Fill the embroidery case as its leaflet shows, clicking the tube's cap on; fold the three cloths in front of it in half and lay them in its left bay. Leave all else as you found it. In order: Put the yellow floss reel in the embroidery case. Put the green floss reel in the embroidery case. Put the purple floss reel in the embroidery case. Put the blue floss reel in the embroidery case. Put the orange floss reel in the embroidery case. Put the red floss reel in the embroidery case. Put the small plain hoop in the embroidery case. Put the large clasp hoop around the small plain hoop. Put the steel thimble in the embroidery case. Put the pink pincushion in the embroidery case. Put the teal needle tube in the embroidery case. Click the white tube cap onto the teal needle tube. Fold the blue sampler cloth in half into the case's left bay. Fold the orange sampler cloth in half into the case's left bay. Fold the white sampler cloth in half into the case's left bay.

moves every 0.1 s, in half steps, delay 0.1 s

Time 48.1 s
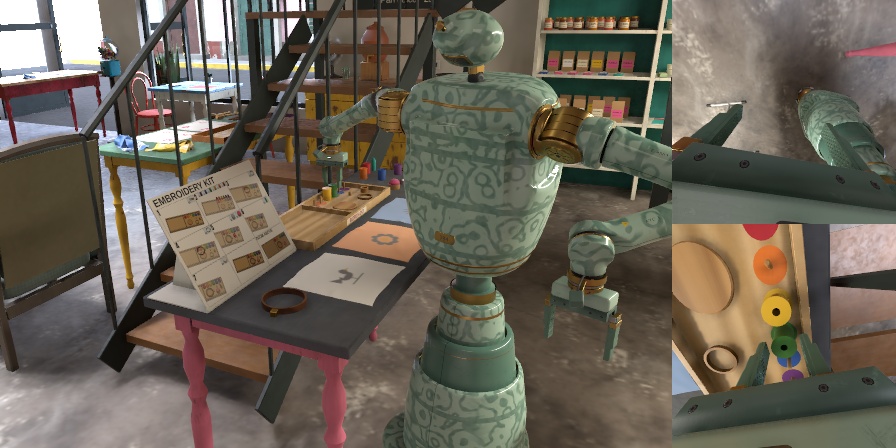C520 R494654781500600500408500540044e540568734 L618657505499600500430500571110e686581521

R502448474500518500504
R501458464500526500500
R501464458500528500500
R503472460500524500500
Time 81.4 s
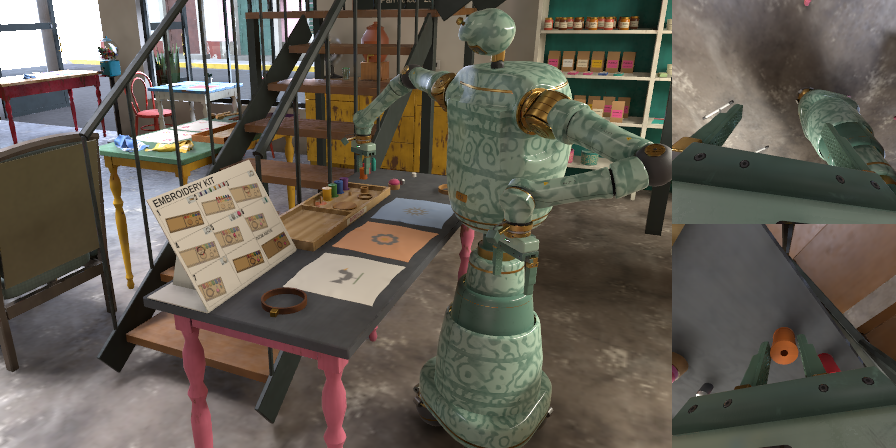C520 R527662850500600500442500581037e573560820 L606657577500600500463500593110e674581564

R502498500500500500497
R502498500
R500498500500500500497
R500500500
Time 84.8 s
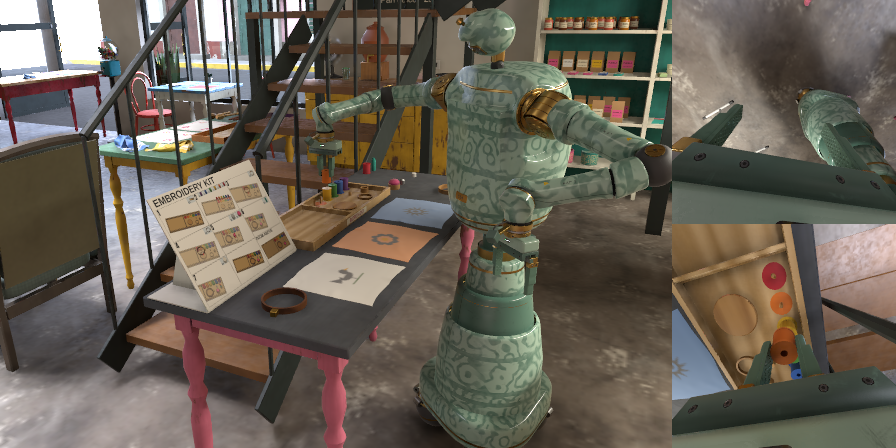C520 R489641765500600500411500545031e548579806 L606657577500600500463500593110e674581564

R488532475
R498528494
R502514500
R500504502
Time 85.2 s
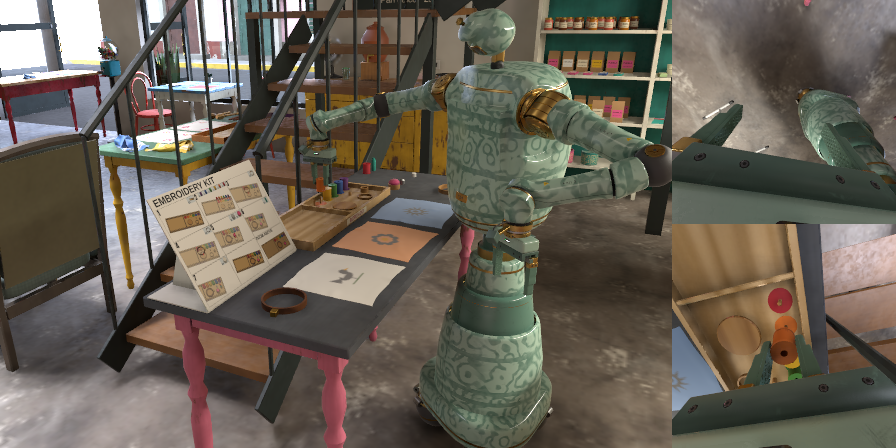C520 R485647758501600500410501543031e543583801 L605657577500600500463500593110e674581564

hold
hold
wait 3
R500502500
R500506502
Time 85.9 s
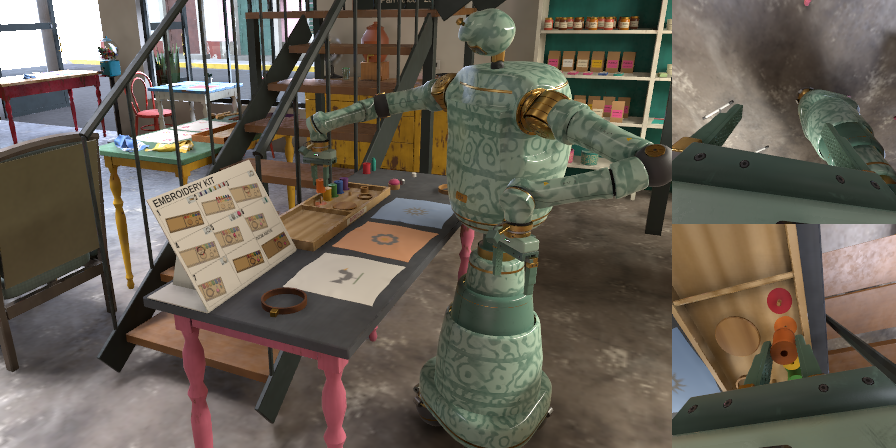C520 R485647758500600500410500543031e543583801 L606657577500600500463500593110e674581564

R500508502
R500508502
R500508502
R500508502
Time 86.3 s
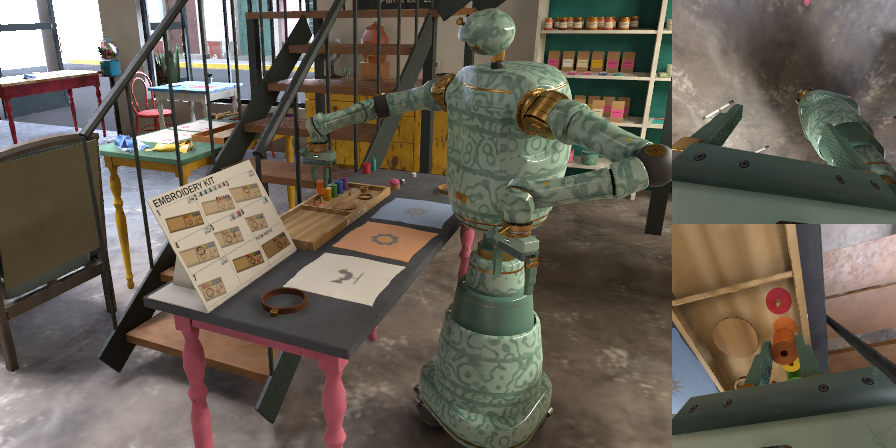C520 R485649758500600500410500543031e543584801 L605657577500600500463500593110e674581564

R500508502
R500508500
R500510500
R502510500
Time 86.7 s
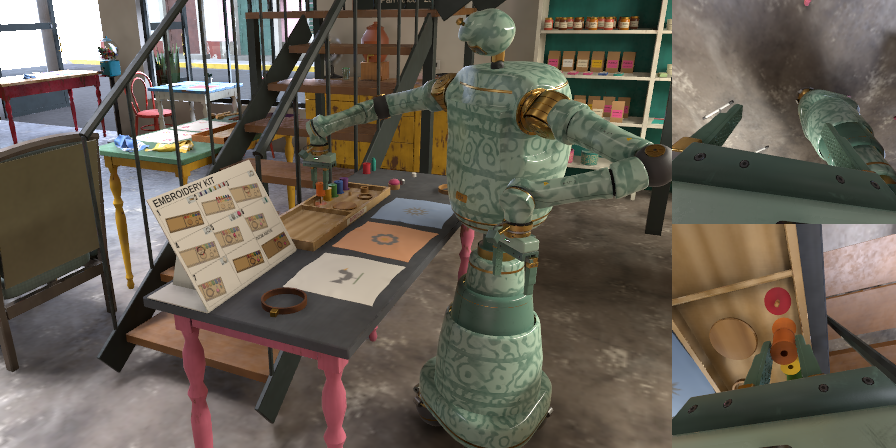C520 R485651759500600500410500543031e543585801 L605657577500600500463500593110e674581564

R502510500
R500510500
R500510500
R500510500
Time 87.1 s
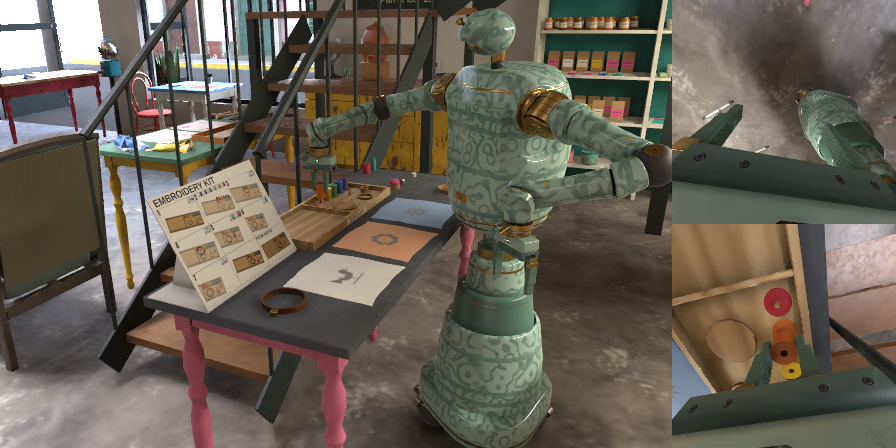C520 R485653759500600500410500543031e543586800 L606657577500600500463500593110e674581564

R502510500
R502510500
R500510500
R500510500
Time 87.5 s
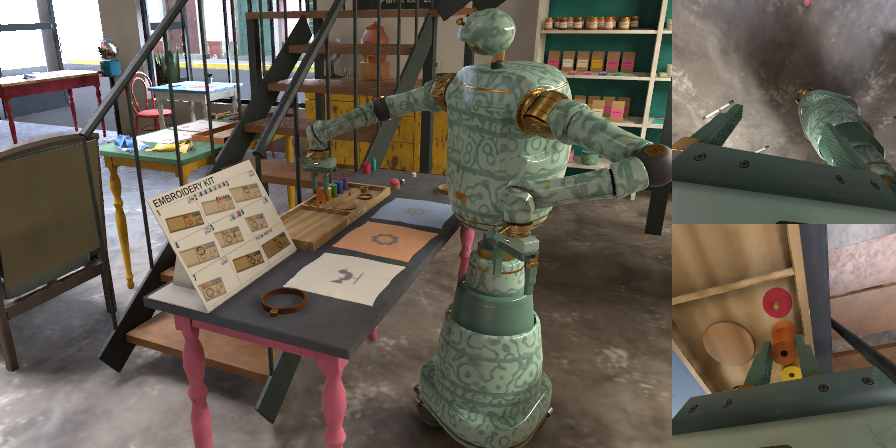C520 R485655759500600500410500543031e543586800 L605657577500600500463500593110e674581564

R500510500
R500510502
R500510502
R502510500
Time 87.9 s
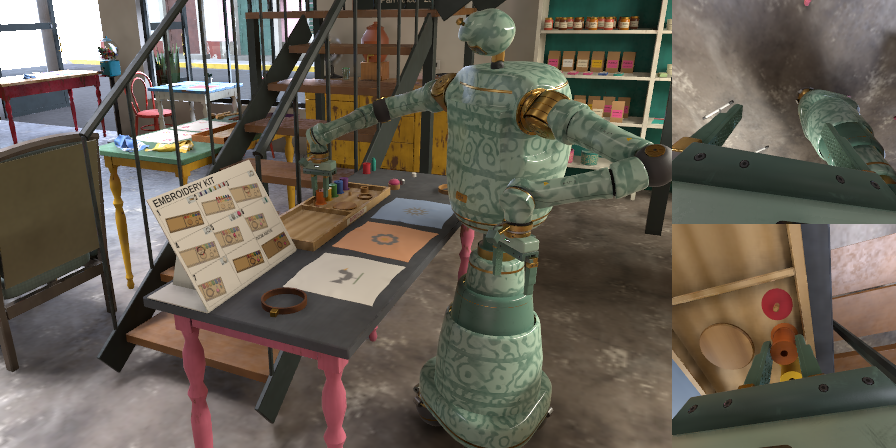C520 R485658759500600500410500543031e543587799 L606657577500600500463500593110e674581564

hold
R500498500
hold
hold
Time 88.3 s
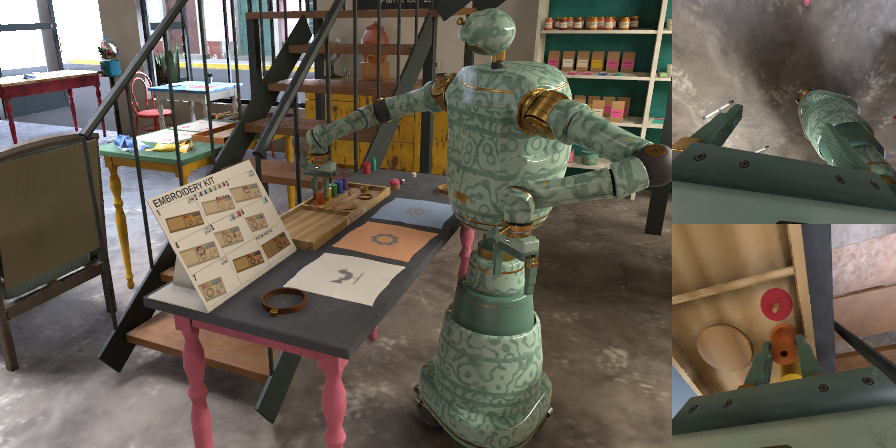C520 R485659759500600500410500543031e543588799 L606658577500600500463499593110e674581564

hold
hold
hold
R502500500500500500513
hold
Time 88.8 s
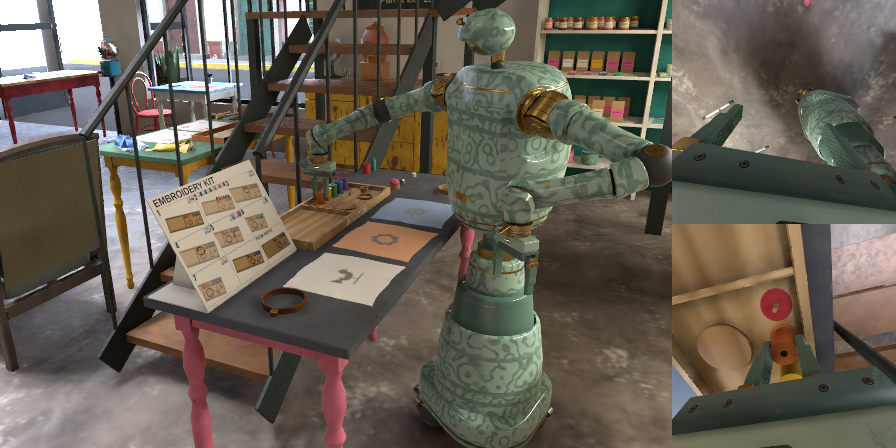C520 R484659759500600500410500543032e543588799 L605657577500600500463500593110e674581564

hold
hold
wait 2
R500478500
R502456502
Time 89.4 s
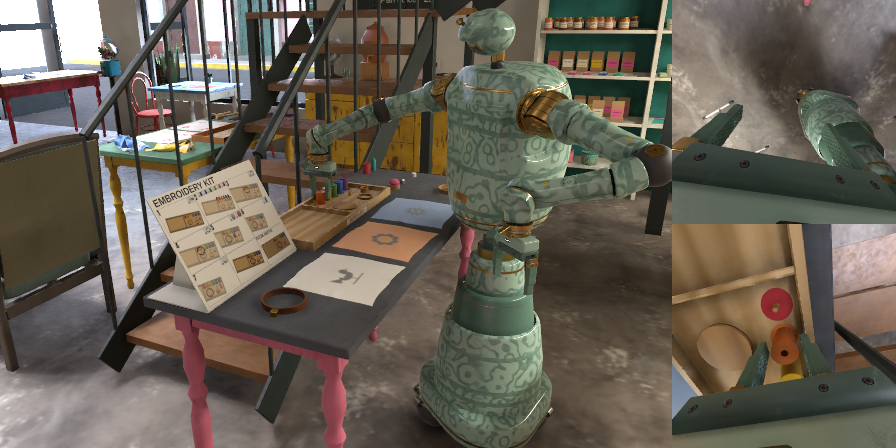C520 R485659759500600500410500543044e543588799 L606657577500600500463500593110e674581564

R509438515500504502500
R518436529500508500500
R530454555500514500500
R540480571500520500500
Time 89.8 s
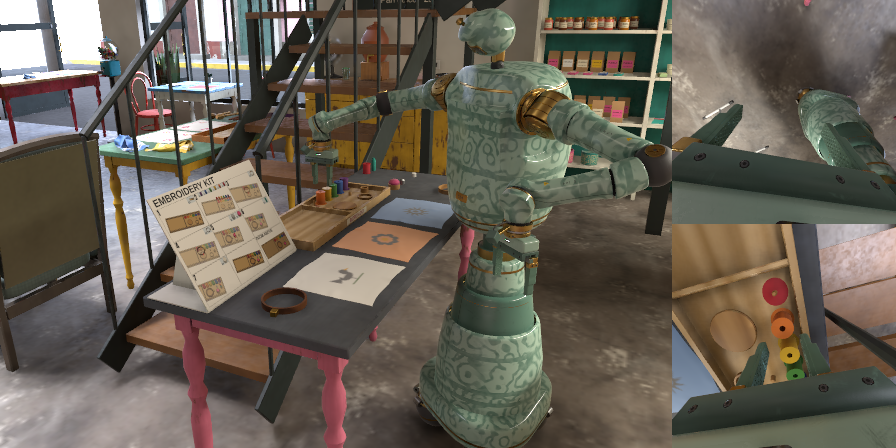C520 R487646763500600500411500546044e545582804 L606657577500600500463499593110e674581564

R546494580500522500500
R546498580500522500500
R546498580498522500500
R546496582498522500500
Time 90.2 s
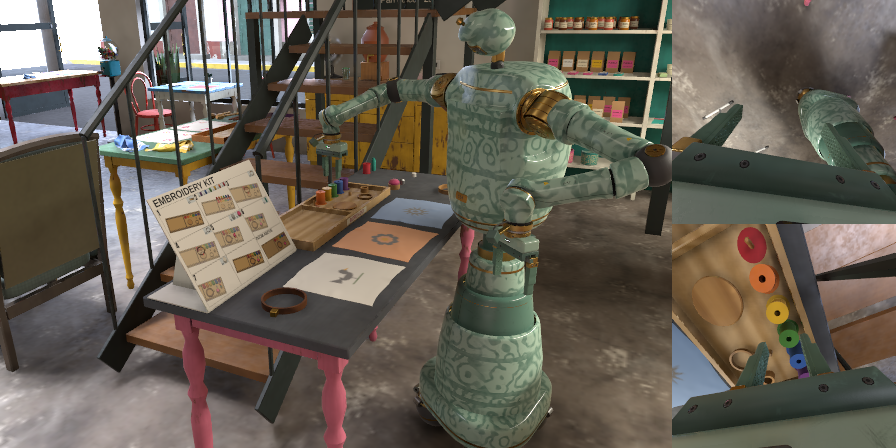C520 R496645780499600500420499560044e556571813 L606657577500600500463499593110e674581564

R546496582500522500500
R546498580500522498500
R548498580500524498500
R546498582500524500500
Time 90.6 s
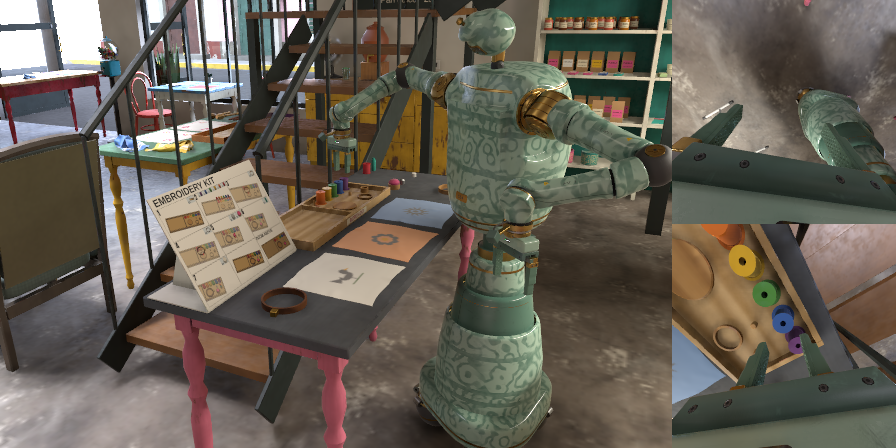C520 R506645797500600500431500572044e566558818 L606657577500600500463499593110e674581564

R546498582500522500500
R546496580500522500500
R544498582500522500500
R540498583500522500500e532486505
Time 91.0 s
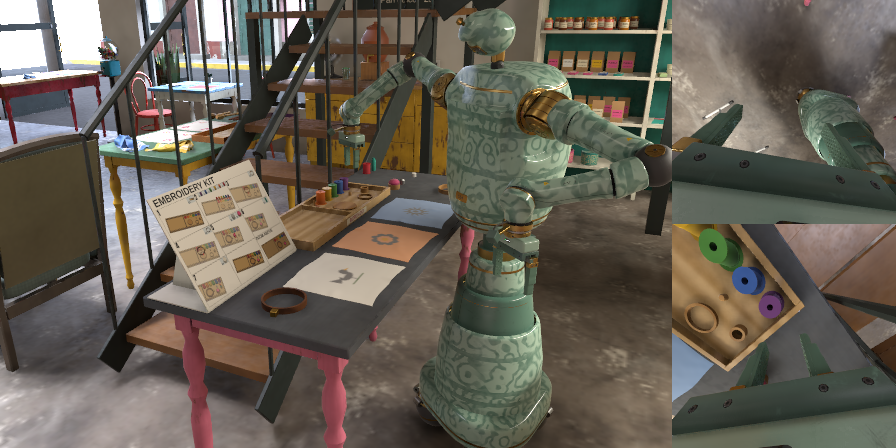C520 R515645814500600499444500583044e574549819 L606657577500600500463499593110e674581564

R533498587500522500500e524494504
R527500588502522500503
R525500590502522498500
R523500588500522500500
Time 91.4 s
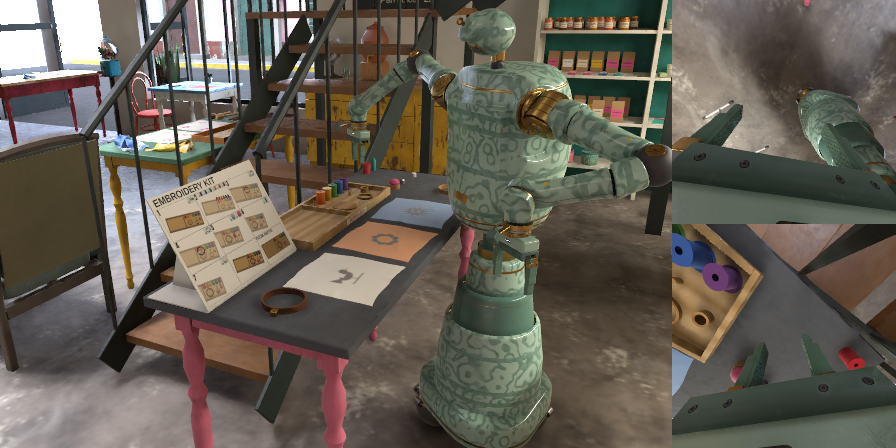C520 R521645832500600500458500591047e579547819 L606657577499600500463499593110e674581564

R523500588500522500500
R525500590500522500503
R525500590502522500500
R523500588502522500500
